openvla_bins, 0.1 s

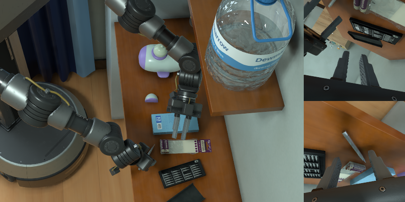R -20 196 1773, 31 15 94, -74 -59 33, 54. L 93 119 1733, -19 98 0, 94 18 28, 22. Camera 1691, 7 -47 -88

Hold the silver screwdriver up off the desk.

128 128 128 128 128 128 125 128 128 128 128 128 128 50
